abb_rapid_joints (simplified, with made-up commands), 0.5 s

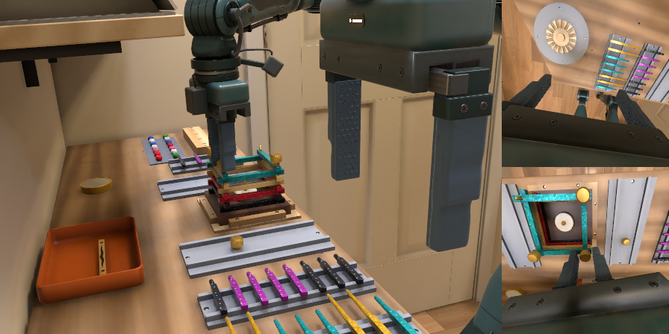R joints 92 37 -99 78 -87 83 -151, 550 -220 99, 0 0 -100, -19 98 0, 24. L joints 111 36 -110 81 -72 86 -138, 532 207 201, 0 0 -100, 0 -100 0, 110. Torso joints 365. Base. Camera 695 470 322, -25 -91 -32, -96 28 -6
T_ROB_R: MoveAbsJ [92.3,36.8,-98.8,77.7,-86.7,83.0,-150.7], v10, fine, tool0;
T_ROB_R: g_MoveTo 24.4;
T_ROB_L: MoveAbsJ [111.4,35.6,-109.7,81.4,-72.0,86.0,-137.7], v10, fine, tool0;
T_ROB_L: g_MoveTo 110.0;
Set_torso [365.0];
Set_base [0.0,0.0,0.0];

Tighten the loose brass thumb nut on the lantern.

T_ROB_R: MoveAbsJ [92.0,36.9,-98.4,77.7,-86.9,83.2,-159.6], v10, fine, tool0;
T_ROB_R: g_MoveTo 9.7;
